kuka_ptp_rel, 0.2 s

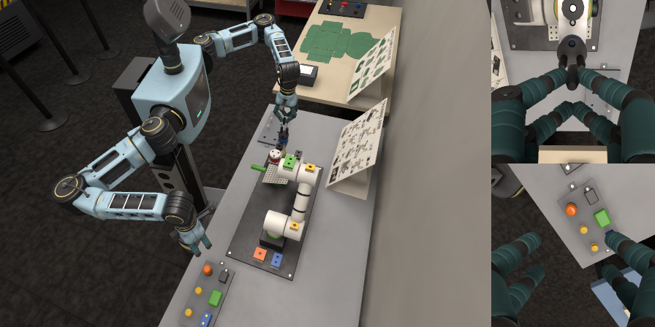R joints 98 131 -94 137 -92 95 -134, 220 -460 1075, 0 0 -100, 76 -64 0, 58, tips 18 -37 131, 19 37 131, -19 37 131, -19 -37 131. L joints 95 44 -94 113 -87 88 -120, 424 131 1075, 0 0 -100, -99 16 0, 7, tips 19 11 130, 19 -12 131, -19 -6 130, -19 6 130. Torso joints 803. Base. Camera 486 -736 1896, -17 58 -80, 98 21 -6

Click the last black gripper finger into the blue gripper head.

L: PTP_REL {A1 -1.32, A2 -1.23, A3 -1.02, A4 0.22, A5 -2.32, A6 -1.74, A7 1.50}
L: GRIP(0.0)
